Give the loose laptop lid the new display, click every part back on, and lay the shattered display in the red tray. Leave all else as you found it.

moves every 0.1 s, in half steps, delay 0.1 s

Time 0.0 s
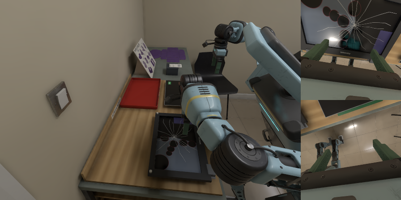C535 R595603472500600500516500599110e667563495 L535630380500600501517499599110e547586304

hold
B495498502
B483494507
B469489514
B459486517
B458486517
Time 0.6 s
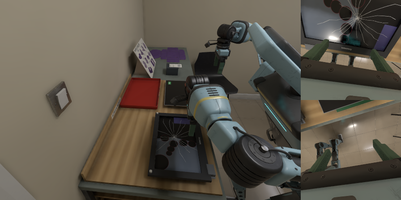C535 R601603472500600500513500599110e671563497 L544630378501600501514499599110e556586303

B467489514
B483494508
hold
hold
hold
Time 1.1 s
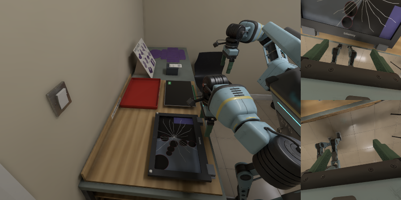C535 R610603472499600500510500600110e680563500 L556630376500600501511499599110e573586301

hold
hold
hold
hold
hold
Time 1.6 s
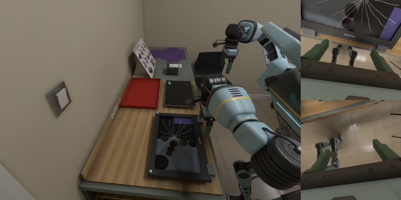C535 R609603472500600500510500600110e680563500 L555630376500600501511499599110e572586301

hold
hold
R499500498498502500500
R498502493493504502500
R495504486485508502500
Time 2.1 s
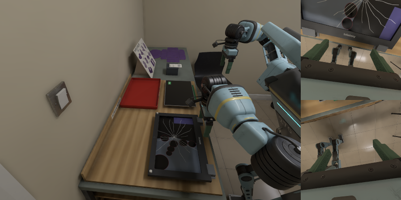C535 R609603471499600498511502599110e680564500 L555630376500600501511499599110e572586301

R493506480479514503500e504514507
R488506472470520505500e509516506
R484502465464524506500e507526512
R479498460456528504500e504534516
R474492455448534502500e504538516
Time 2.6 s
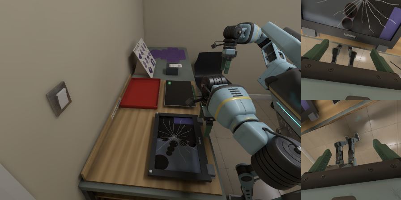C535 R605604463492595469530532590110e681570503 L556630376500600501511499599110e572586301

R469482451440538500500e502544517
R463472450434540494500e500548518
R458460453429540489500e493552519
R451448457422542483500e489556518
R445436466415542477500e484558517
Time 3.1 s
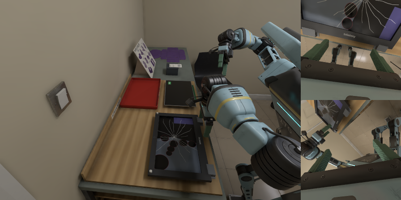C535 R596596451478565427557569544110e681580507 L556630376500600501511499599110e572586301

R438428477411540468500e480558516
R430424491407538459500e470558513
R422426506403532450500e464558512
R413430518399526442500e459552508
R405442528399520434500e452546505
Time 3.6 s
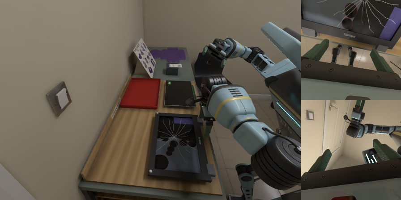C535 R575574449457494410584533458110e671599511 L556630376500600501511499599110e572586301

R395460534399514426500e446544501 Le502498500
R387482534400508422500e440538500
R380506528403504418500e435528496
R377528515406498413500e430524491
R381548500411494410500e425518486
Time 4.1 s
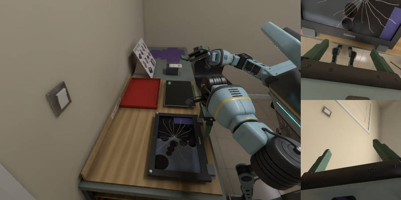C535 R547571456434462435570438465110e658607511 L556630376500600501511499599110e572586301

R387570483415494409500e430502485
R395588466422494407500e427498480
R411598451430494407500
R428604441438498407500
R448612436446500409500
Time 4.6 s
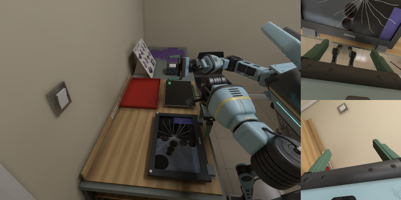C535 R517596446413494452484409540110e634607505 L555630376500600501511499599110e572586301

R467610434454504410500e439474471
R484608438462510412500e444468470
R501600447471514419500e453462472
R511590464481516427500e463460474
R517574481488518433500e467462475
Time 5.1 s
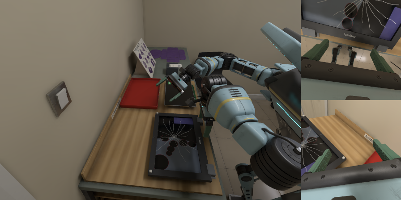C535 R512622431421540453439458567110e622601499 L555630376500600501511499599110e572586302

R525564492494520441500e473466477 Le500500500
R528556496497520446500e479470478
R529542499499520454500e479470478
R528536503502518459500e484474482
R526528504502516466500e489474485
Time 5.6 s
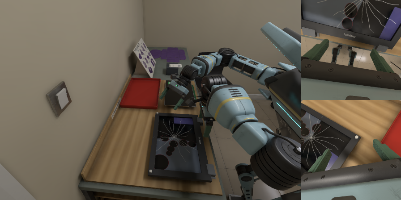C535 R520638430445575464442496581110e614590492 L556630376500600501511499599110e572586302

R523522506501514471500e491480487
R519514505501512480500e494482490
R516510504502508484500
R510506502502504490500
R504502501501502496500
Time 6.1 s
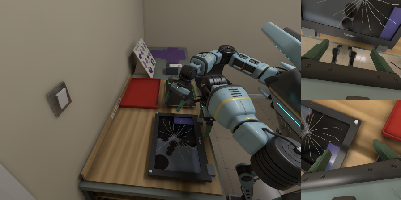C535 R525642431457585469450506586110e613586489 L556630376500600501511499599110e572586301

hold
hold
R499500494500500500491 L500500498500500500495
R505500470498506493500 L500504484
R512500441496512484485 L500508467500500500491
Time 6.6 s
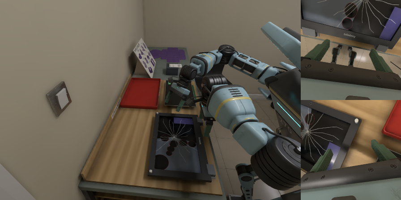C535 R525642430458585470451507587101e612586489 L556630376500600501511499599105e572586301

R519498416493518478500e462478454 L500514449
R522498400492520475486e457474442 L502516435500500500491
R524498395490522473500e456478436 L501518428
R524500395490522473485e457486434 L502518426498500500491
R523498397490522473500e459492432 L501518428
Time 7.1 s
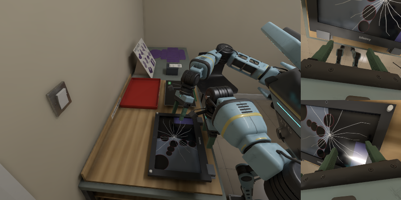C535 R531642402474591469473524593059e600580472 L556635358500600500511500599078e574590283

R524498395490522473486e464490429 L501518428500500500491
R524498395490522473500 L501520428
R522496392490520473485 L502520433500500500497
R521498396490520475500 L503530447
R521502404491520477484e476504428 L500538465e512514468
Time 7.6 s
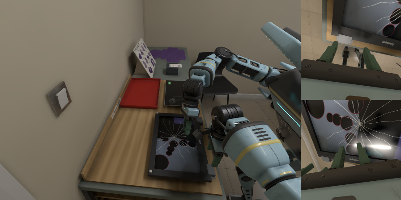C535 R537641372491593464501537593030e590580452 L556641339500600501511499599066e580594266

R513516437494514484500 L500532484498500500500
R505526472498506493500 L499520496
R501520494 L500512502
hold
hold
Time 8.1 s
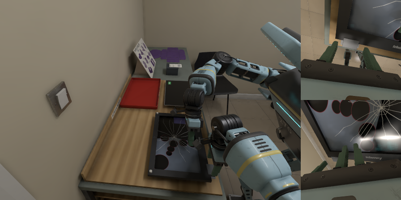C535 R539645363496592462510539592015e588582445 L556646337500600500511500599066e580596264

hold
R504520499498500500492 L507510498
R511538498498500500485 L511522497500502500500
R511542498 L511528497
R506538499 L509526498
R502534499 L504524499
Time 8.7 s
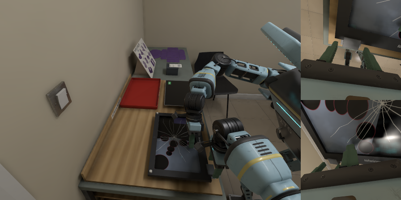C535 R541652363496592461510539591000e587586446 L558650337500600500511500599066e581598263

R500528500e497508495 L502520500
R500534500 L498514500
R500540500 L496510499
R500542500
hold
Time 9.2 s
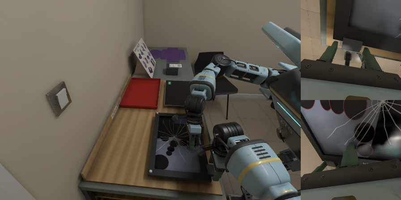C535 R541654363495591460509541591000e587587446 L559654337500600500511500599066e581601263

L496502499500500500464
hold
hold
hold
hold
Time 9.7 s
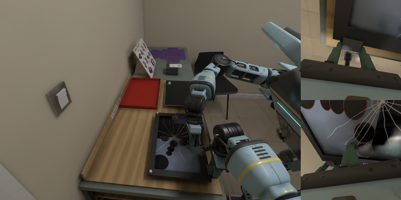C535 R541654363495591459509541591000e587587446 L559655337499600500511500599045e581601263

L496494501
L496484501
L496474501
L496470499500500498500
L496480499
L496486499
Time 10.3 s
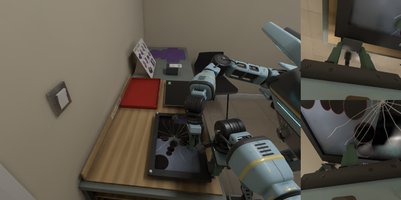C535 R541654363495591459509541591000e587587446 L559649337500600500511500599045e581599263

L496492499
hold
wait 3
L494504499
L492504498
L490506498
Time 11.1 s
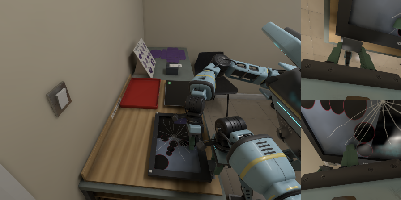C535 R541654363495591459509541591000e587587446 L559647337500600500511500599045e581598263

hold
hold
hold
R502516500505500497500 L501504513e496492509
R501490502505500497510 L506506526
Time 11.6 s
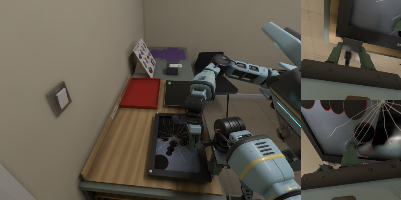C535 R541654363495591459509541591000e587587446 L558648337500600500511500599045e581598263

R505460512505500497507 L510504533
R512438526506500499518 L516504537
R530450555513500499500e523448532 L518504537
R544478583521500499525 L516506537
R548490598523500497500 L514506536
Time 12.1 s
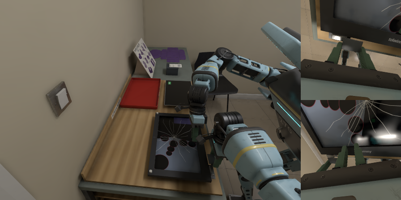C535 R546644372496595468510533594025e590579450 L562649346500600500511500599045e578597270

R549492601524500496516 L514508536
R550494599524500496500e539464551 L514518534
R550494597524500496515e540468549 L511530530
R549492594523500497500e536492556 L505542520
R544494589523500497504e534500554 L501550513
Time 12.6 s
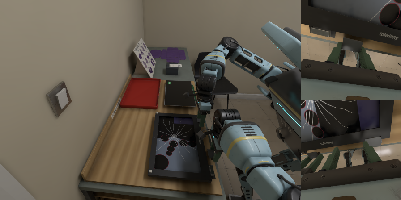C535 R560642399499599489511511599062e601569466 L565654355500600500511500599045e574599278

R531502565517500498500 L501542506
R518510535509500498500e509510521 L500526502500502502513
R506508516504500499500e500512508 L500512500
R501504504502500499500e498506501 L500504500500500500500
hold
